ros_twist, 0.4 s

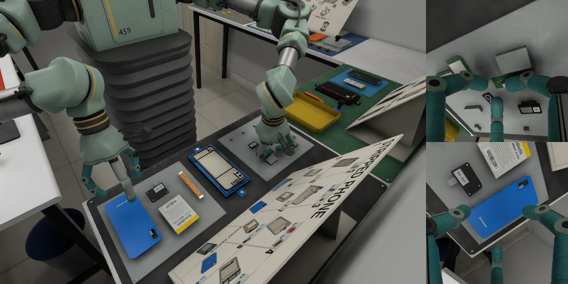R 440 -247 90, 32 -3 -95, 51 -84 20, 79, tips 0 -48 146, 41 24 146, -41 24 146. L 525 186 7, -3 26 -97, 13 -96 -26, 26, tips 0 20 132, 19 -11 133, -18 -10 133. Base. Camera 793 -271 517, -56 45 -70, 62 78 1

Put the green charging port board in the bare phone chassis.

right_twist: {linear: {x: 0.000, y: 0.000, z: 0.000}, angular: {x: 0.00, y: 0.00, z: 0.00}}
right_gripper: {position: 0.080}
right_thumb: {thumb_x: 0.000, thumb_y: 0.000, thumb_z: 0.000}
right_index: {index_x: 0.000, index_y: 0.000, index_z: 0.000}
right_middle: {middle_x: 0.000, middle_y: 0.000, middle_z: 0.000}
left_twist: {linear: {x: -0.004, y: -0.037, z: 0.001}, angular: {x: 0.00, y: 0.00, z: 0.00}}
left_gripper: {position: 0.027}
left_thumb: {thumb_x: 0.000, thumb_y: 0.003, thumb_z: 0.001}
left_index: {index_x: 0.000, index_y: 0.000, index_z: 0.000}
left_middle: {middle_x: 0.000, middle_y: 0.000, middle_z: 0.000}
cmd_vel: {linear: {x: 0.000, y: 0.000}, angular: {z: 0.000}}
